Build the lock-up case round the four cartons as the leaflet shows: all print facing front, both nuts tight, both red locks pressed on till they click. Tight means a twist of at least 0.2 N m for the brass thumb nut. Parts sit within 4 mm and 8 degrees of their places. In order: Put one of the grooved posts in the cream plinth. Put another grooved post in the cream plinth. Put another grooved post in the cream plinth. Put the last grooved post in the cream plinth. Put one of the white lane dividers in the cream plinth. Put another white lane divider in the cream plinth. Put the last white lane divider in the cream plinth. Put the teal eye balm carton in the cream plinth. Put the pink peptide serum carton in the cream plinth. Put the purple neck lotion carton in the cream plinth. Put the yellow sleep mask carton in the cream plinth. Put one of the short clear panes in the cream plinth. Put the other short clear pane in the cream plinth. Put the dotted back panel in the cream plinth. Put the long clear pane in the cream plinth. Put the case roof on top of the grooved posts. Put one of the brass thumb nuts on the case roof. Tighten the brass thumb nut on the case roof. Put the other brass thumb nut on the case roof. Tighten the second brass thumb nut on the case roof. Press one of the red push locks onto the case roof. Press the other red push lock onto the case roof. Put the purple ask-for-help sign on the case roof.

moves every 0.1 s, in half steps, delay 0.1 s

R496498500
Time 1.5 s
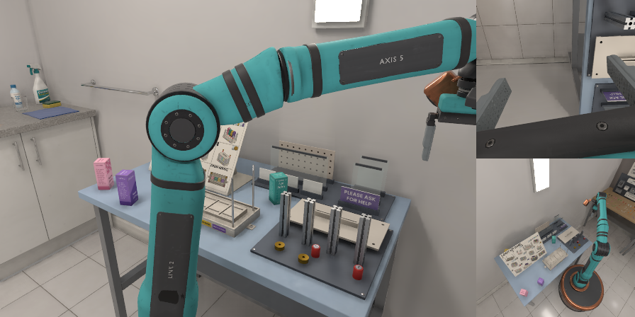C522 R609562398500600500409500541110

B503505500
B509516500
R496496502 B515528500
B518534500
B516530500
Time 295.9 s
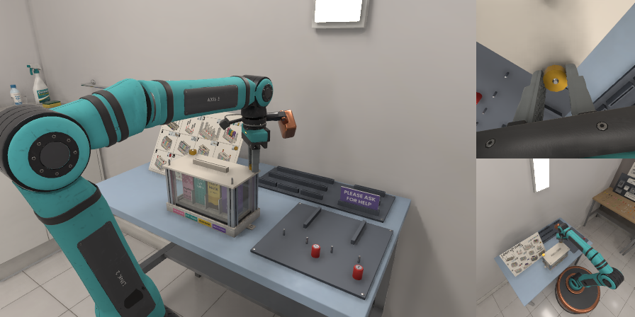C522 R511597474500600500486500599024

R498498500500640500500
R498498500500640500500
R498498500500640500500
R498498500500640500500
R498498500500640500500
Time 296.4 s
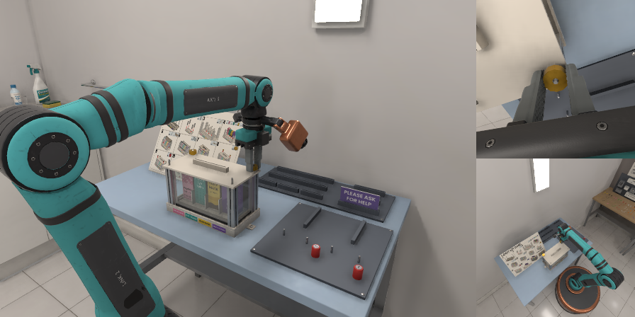C522 R511597474500600500582500557024

R498498500500640500500
R498498500500640500500
R498498500500620500500
R498498500500578500500
R498498500500538500510
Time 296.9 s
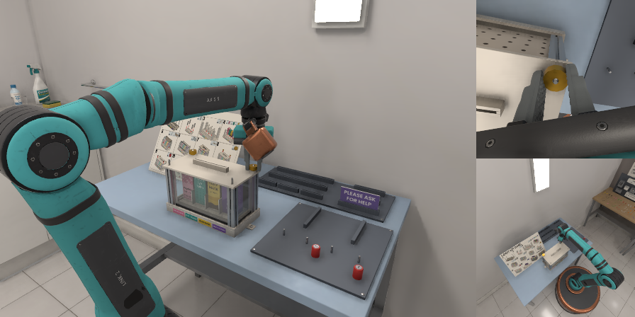C522 R511597474500600500596500473024

hold
hold
hold
hold
hold
R500498498500456500500
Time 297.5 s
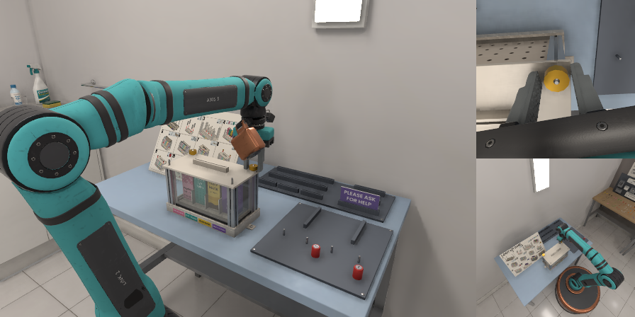C522 R511597474500600500590500457034

R500496498500410500500
R500496498500374500500
R500498498500364500500
R498498498500362500500
R498498498500362500500
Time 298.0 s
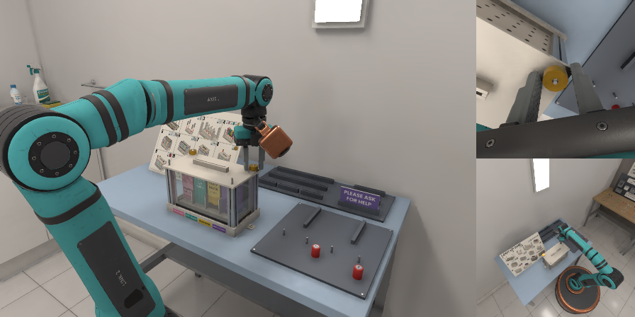C522 R511597474500600500597500525034

R498498498500362500500
R500498498502362498500
R500498500502362498500
R498498498502362498500
R498498498500362500500
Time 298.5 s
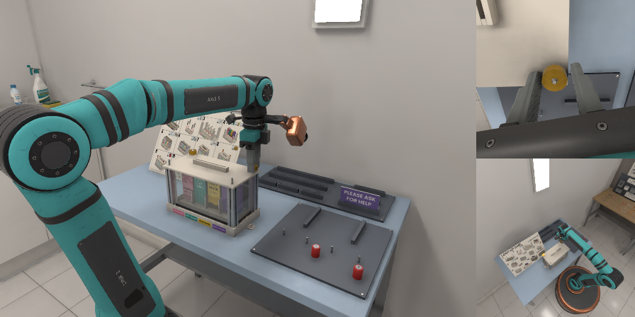C522 R511597474500600500521500598034

R498498498500362500500
R500498498500362500500
R500498498502362500500
R500498498502362500500
R498498498502362500500
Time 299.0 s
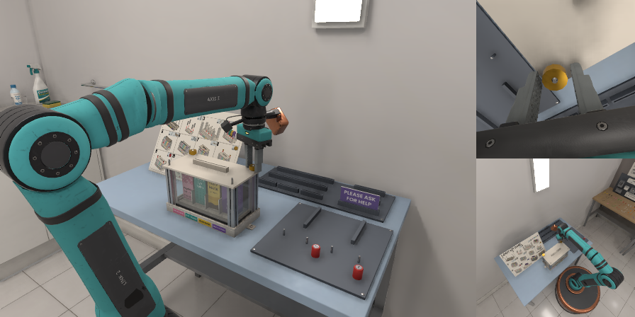C522 R511597474500600500436500577034

R498498498500362500500
R498498498500362500500
R500498498500362500500
R500498500500364502500
R500498500500364502500
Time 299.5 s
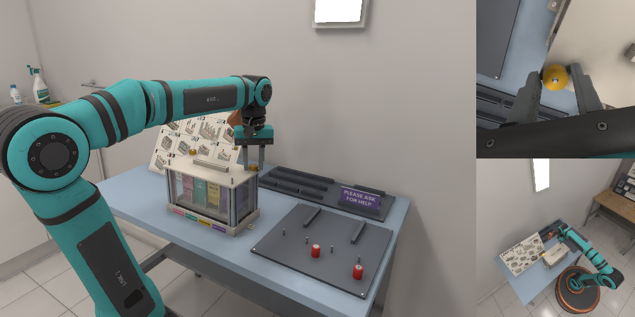C522 R511597474501600500401501487034

R500498500500362502500
R498498498500362500500
R498498498500362500500
R498498498500362500500
R500498498500362500500
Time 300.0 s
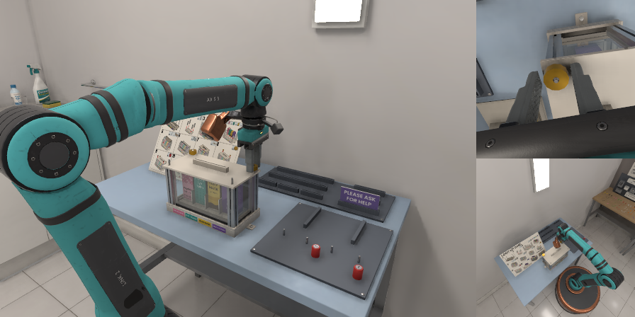C522 R511597474500600500467500405034

R500498498500364500500
R500498498500394500500
R498498498498438500466
hold
hold
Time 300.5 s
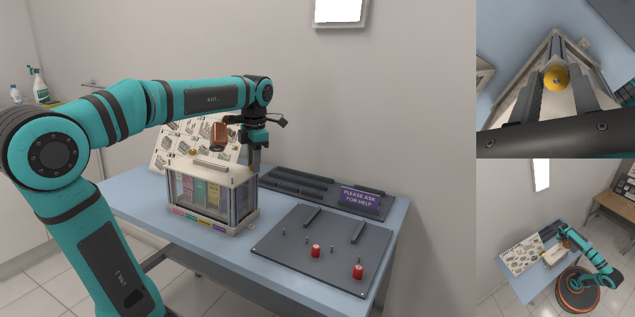C522 R511597474500600500534500406025

R498498500500500500500
R498498500500502500500
R498498500500532500500
R498498500500578500500
R498498500500616500500
R498498500500634500500
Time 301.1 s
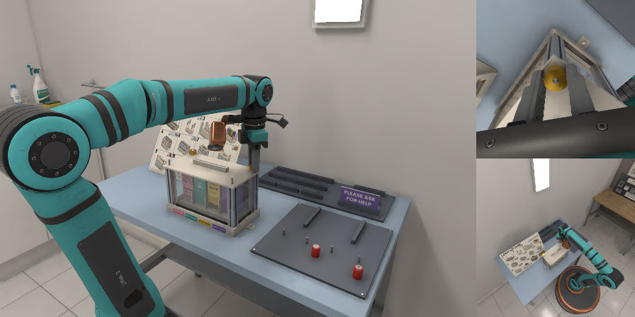C522 R511597474500600500510500401024

R498498500500640500500
R498498500500642500500
R498498500500642500500
R498498500500642500500
R498498500500640500500
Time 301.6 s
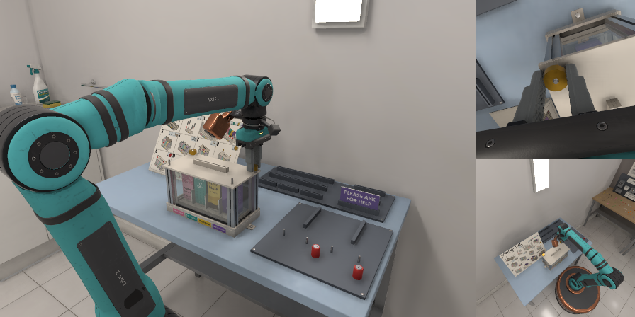C522 R511597474500600500429500430024

R498498500500642500500
R500498502500642500500
R500498502500642500500
R500498502500642500500
R500498502502642498500
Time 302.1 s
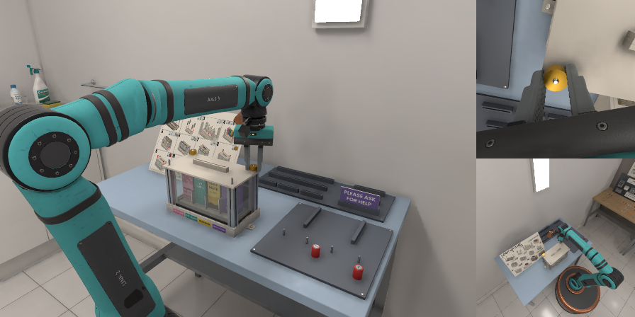C522 R511597473499600499403499524024

R500498502500642498500
R500498500500640498500
R500498500500636498500
R500498500500600498500
R500498500500558498500
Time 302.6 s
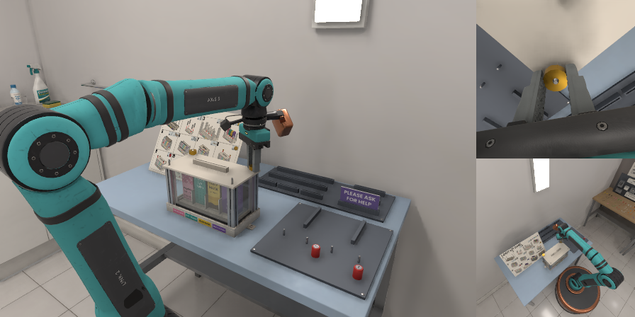C522 R511597474499600500468500595024

hold
hold
hold
hold
R500498500500520500500
R500498500500532500500
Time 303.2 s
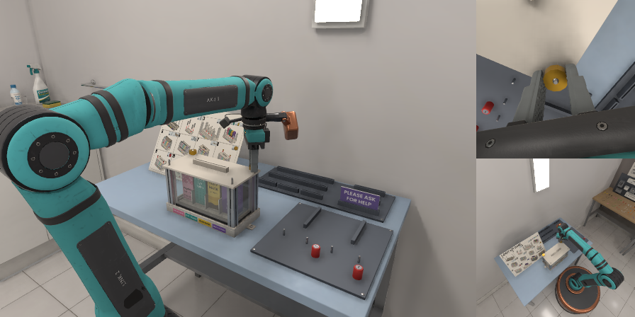C522 R511597474500600500491500600024

R500498500500532500500
R500498500500520500510
hold
hold
hold
